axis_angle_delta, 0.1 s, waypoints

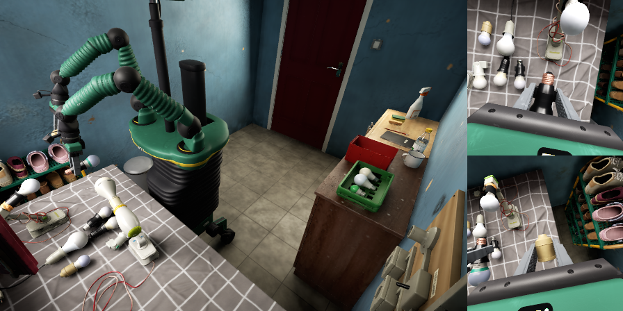R 445 -322 333, 35 0 -94, -1 -100 0, 36. L 478 -106 247, 18 -2 -98, -8 -100 0, 45. Base. Camera 658 951 928, -63 -52 -57, -65 75 4

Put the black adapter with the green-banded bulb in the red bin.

right position: -0.1 0.0 0.0; rotation: -0.21 0.62 -0.76 0.7; gripper: 2.6
left position: -2.6 3.2 6.8; rotation: 0.29 0.90 -0.33 1.2; gripper: 3.5
base: 0.1 0.0 0.0
